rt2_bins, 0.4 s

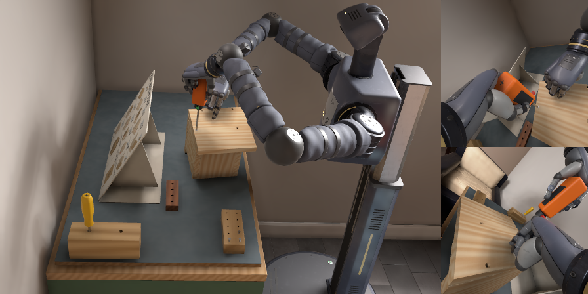R 489 -10 212, 19 29 -94, 21 92 33, 0, tips 21 44 80, 17 50 125, 7 43 74, -10 40 66, -22 39 59. L 542 84 341, 4 -19 -98, -81 57 -15, 33, tips 30 -21 123, 22 -72 125, 5 -66 123, -10 -43 56, -22 -42 51. Base. Camera 466 1508 1093, 0 -83 -55, -100 -5 8

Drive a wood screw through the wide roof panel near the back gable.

0 128 128 128 128 128 128 255 128 128 128 128 128 128 128 128 128 128 128 128 128 128 128 128 128 126 128 128 128 217 128 128 128 128 128 128 128 128 128 128 128 128 128 128 128 128 128 128
